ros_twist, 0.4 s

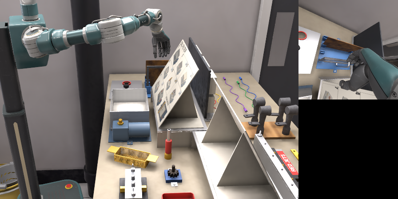R 649 -90 241, -8 -24 -97, 68 70 -23, 60, tips 15 10 124, 21 85 125, 4 84 125, -12 85 121, -28 87 109. Base. Camera 34 -1658 810, 30 84 -44, 94 -34 1

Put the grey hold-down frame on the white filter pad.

twist: {linear: {x: 0.137, y: 0.022, z: -0.089}, angular: {x: 0.01, y: 0.03, z: 0.05}}
gripper: {position: 0.060}
thumb: {thumb_x: 0.000, thumb_y: 0.000, thumb_z: 0.000}
index: {index_x: 0.000, index_y: 0.000, index_z: 0.000}
middle: {middle_x: 0.000, middle_y: 0.000, middle_z: 0.000}
ring: {ring_x: 0.000, ring_y: 0.000, ring_z: 0.000}
little: {little_x: 0.000, little_y: 0.000, little_z: 0.000}
cmd_vel: {linear: {x: 0.000, y: 0.000}, angular: {z: 0.000}}
